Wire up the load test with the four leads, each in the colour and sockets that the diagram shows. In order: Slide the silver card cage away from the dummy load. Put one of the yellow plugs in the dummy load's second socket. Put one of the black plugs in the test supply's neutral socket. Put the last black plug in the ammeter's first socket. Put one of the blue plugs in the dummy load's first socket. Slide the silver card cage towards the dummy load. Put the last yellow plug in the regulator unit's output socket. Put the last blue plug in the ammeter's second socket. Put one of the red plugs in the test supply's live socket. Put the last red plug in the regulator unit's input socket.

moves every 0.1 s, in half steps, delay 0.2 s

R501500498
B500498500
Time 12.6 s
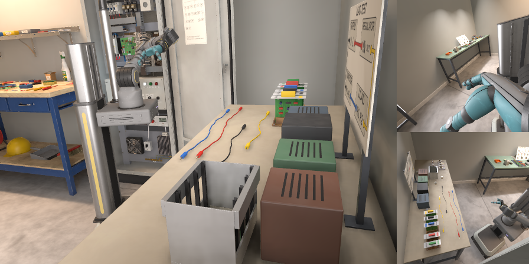C517 R445520611505551414401510500081t513490603i518589604m503590605e424512714

B501494499
B502488497
B504482495
B505476494
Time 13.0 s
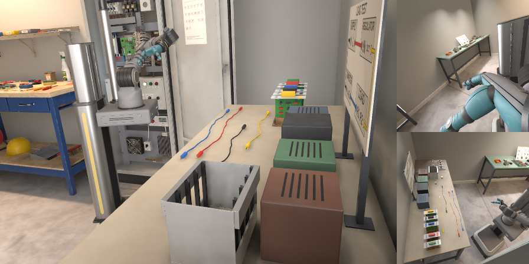C517 R445520608505551414401510500081t513490603i518589604m503590605e424512711

B506470493
B507465492
B507460491
B508454490
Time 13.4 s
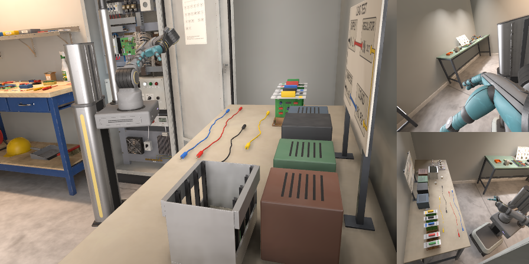C517 R446520595503551414401510502081t513490603i518589604m503590605e428512698

B509449489
B510445487
B511442486
B512438486
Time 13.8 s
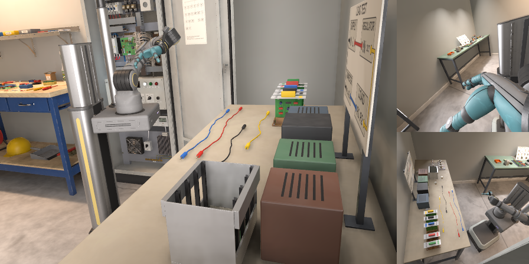C517 R447520572501551414401510506081t513490603i518589604m503590605e432512676

B512435485
B512432484
B512430484
B513428484
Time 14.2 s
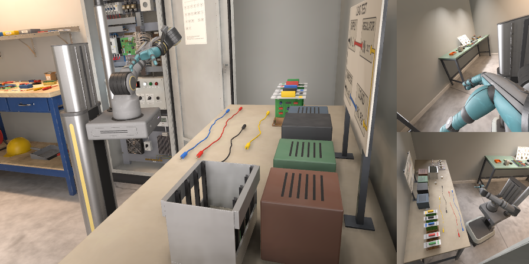C517 R447520542497551414401510510081t513490603i518589604m503590605e437512646

B513427483
B514426483
B514425483
B513426483
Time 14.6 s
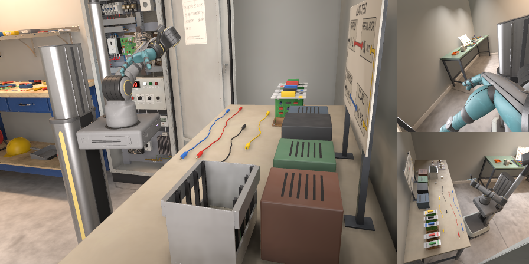C517 R445520508493551414402510515081t513490603i518589604m503590605e440512613

B513427483
B513428483
B513430484
B512433485
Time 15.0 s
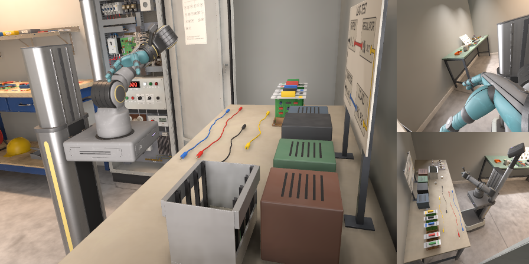C517 R442520474488551415403510520081t513490603i518589604m503590605e442512579

B511435485
B511438485
B511442486
B510446488
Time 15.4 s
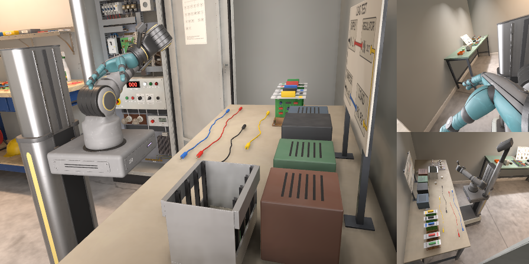C517 R438520443484551416404510524081t513490603i518589604m503590605e442512549

B509450489
B508455490
B508460491
B507466492
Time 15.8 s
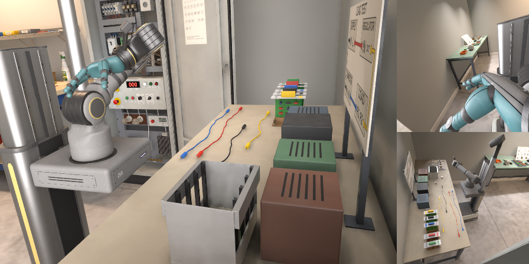C517 R433520420482551416404510528081t513490603i518589604m503590605e442512525

B506471493
B504477494
B503483496
B502489498
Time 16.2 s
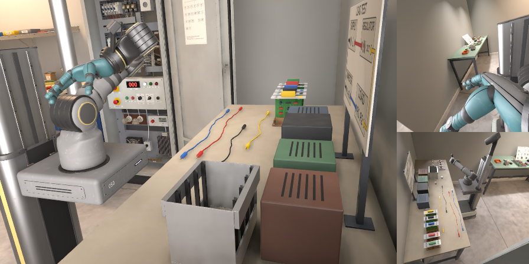C517 R430520406480551417405510530081t513490603i518589604m503590605e441512511

hold
hold
hold
hold
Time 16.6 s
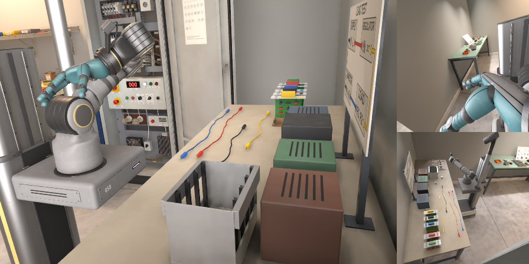C517 R430520403479551417405510530081t513490603i518589604m503590605e441512508

hold
E505500
E525502
E557504
E592506
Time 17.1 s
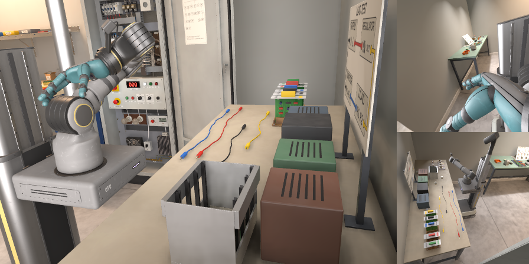C517 R430520404479551417405510530081t513490603i518589604m503590605e441512508

E618508
E631508
E627508
E607507
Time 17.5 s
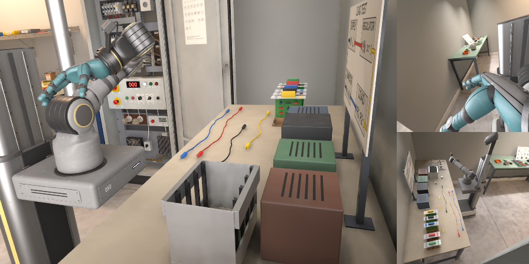C517 R430520404479551417405510530081t513490603i518589604m503590605e441512508

E574505
hold
hold
hold
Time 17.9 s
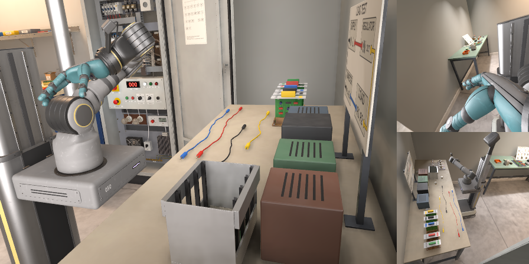C517 R430520404479551417405510530081t513490603i518589604m503590605e441512508

hold
hold
hold
R501500497
R505502496503492501500t500506501i500494501m500494500
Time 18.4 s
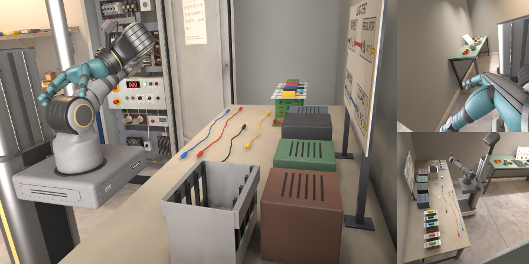C517 R430520404479551417405510530081t513490603i518589604m503590605e441512508

R508502493506484500500t500511501i500489501m500488500
R514504491511474501500t500512501i500488501m500488500
R519506488515468502500t500504500i500498500m500501500
R523508486518462503500t500513500i500493500m500497500
R523508486517460501500t500501500i500499500
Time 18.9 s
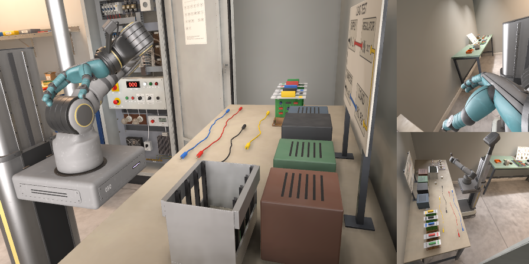C517 R432520403488555417402509520064t513501605i518577606m503578605e436510510

R523508486517458501500t500502500i500497500
R523508486517458501500t500502500m500499500
R525508486518458503500t501520498i500488500m500495500
R524508484518458503500t500499500i500500499m500498500
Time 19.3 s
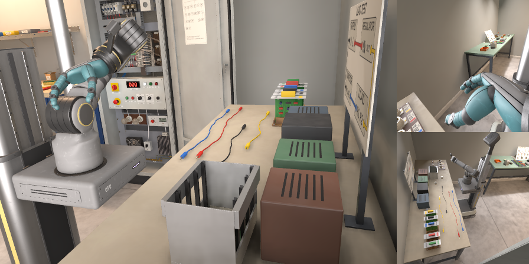C517 R437522401508564423400507496058t513505605i518575606m503577605e428505511

R524508484518458503500t500494500i500502500m500498500
R526508483516458503500i500505500
R526508483516458505500
R526508483514458506500
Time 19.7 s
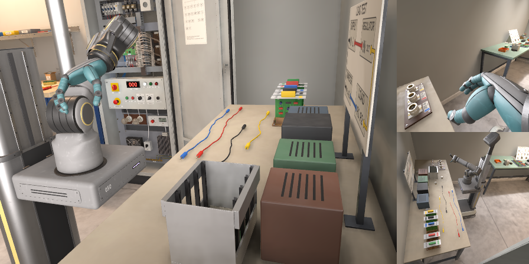C517 R441524399525572435405507471053t513508605i518573606m503574605e420499508

R528508483513458508500e479478481
R529510485512458511500e488482483
R531510484512458513500e499484484
R531508484511458513500e496482480
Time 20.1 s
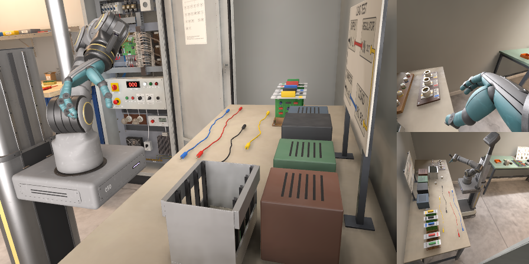C517 R447526397537578450415507447056t513505605i518573606m503574605e415495505

R530508482511458513500e495480477
R531508484509458514500
R531510484511460513500
R531510484509460514500
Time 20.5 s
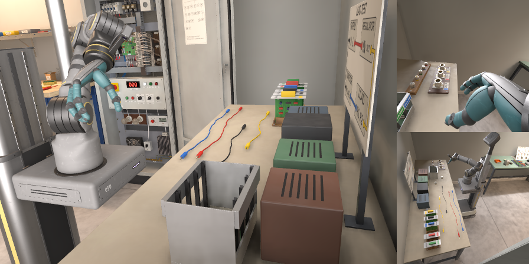C517 R452528395541585466431504427056t513505605i518573606m503574605e414491500

R530510482509458514500
R530510482509458514500
R531510484507458515500
R531510484503458516500
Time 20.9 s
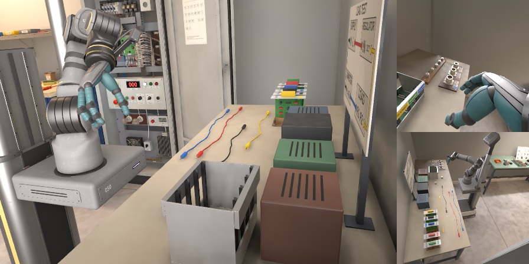C517 R457530393540590482452504412056t513505605i518573606m503574605e410485492

R531510486498458515500
R533510485497458516500
R531510486497458516500
R533508485497458516500
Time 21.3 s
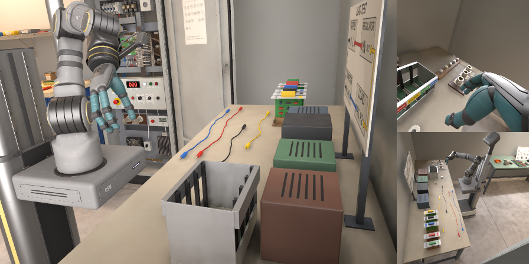C517 R463532391534594493476502403056t513505605i518573606m503574605e408481484

R531508486497458516500
R532510488497460516500
R532510488497460516500
R532510488495458516500
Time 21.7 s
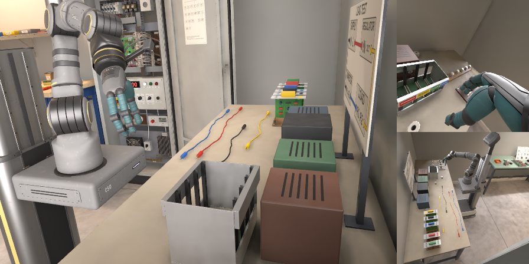C517 R468533388525597499502498400056t513505605i518573606m503574605e407479477

R531510486494458514500
R532510488492458515500
R532510488492458513500
R530510488489458512500
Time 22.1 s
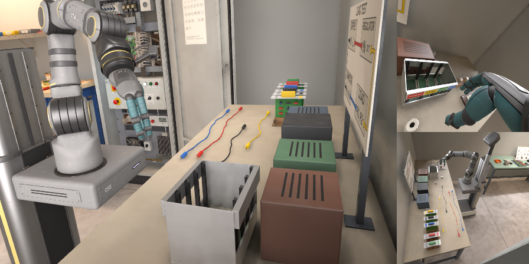C517 R473535386515599501528497404056t513505605i518573606m503574605e408478469

R528510489488458510500
R529510491486458509500
R529508491486458509500
R527508492486458509500
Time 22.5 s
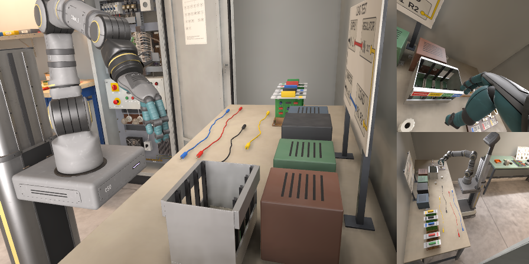C517 R478537385508600497553494415056t513505605i518573606m503574605e408477464

R527510492486458509500
R527510492485458507500
R529510491485458507500
R526508490486458509500
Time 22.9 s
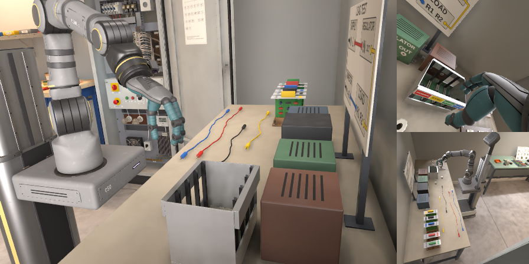C517 R483539383504599490573490433056t513505605i518573606m503574605e410477460

R526510490486460509500
R524508490486462509500
R521506493489468506500
R515506495491476505500
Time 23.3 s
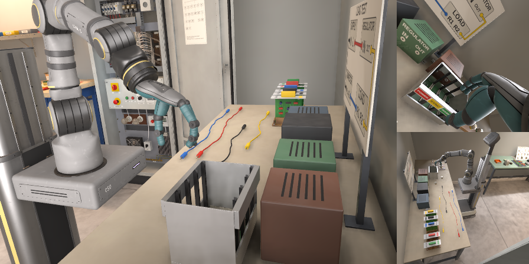C517 R488540381502598482588489454056t513505605i518573606m503574605e412478455

R508502498494486502500
R504502499
hold
hold
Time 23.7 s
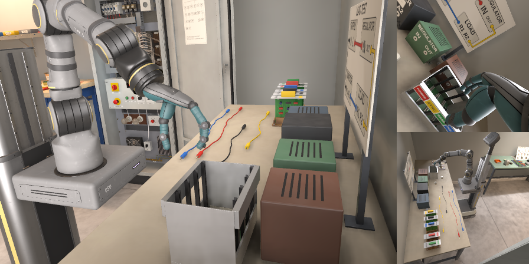C517 R490541380503597477594490467056t513505605i518573606m503574605e413478453

R499522496504504505500t500502500i500499500m500497500
R498546494506506513500t500507500i500493500m500492500
R497570490507508515500t500510500i500490500m500495500
R496578489505506515500t500503500i500496500m500495500
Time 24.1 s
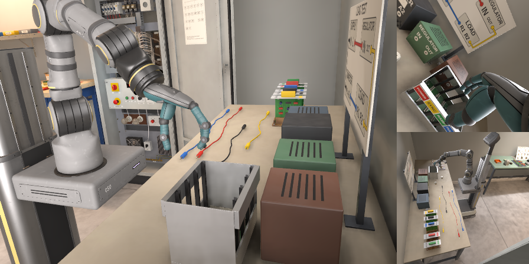C517 R490543380501598478594492467054t513506605i518573606m504572605e414478452

R496572487503504510500t500503500i500496500m500496500
R496556489t500503499i500496499m500498499
R498534492t501518496i500486497m500495498
Rt500502500i500499500m500499500
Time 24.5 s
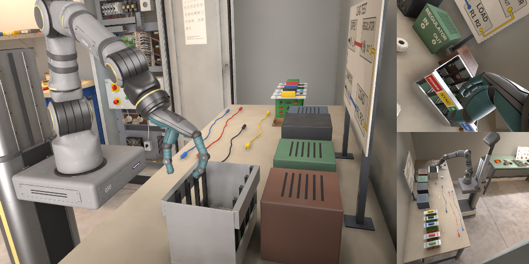C517 R489556378492598481593500463040t513513605i518565606m504565605e418480446

Ri500504501
hold
hold
Rt500503500i500496500m500498500
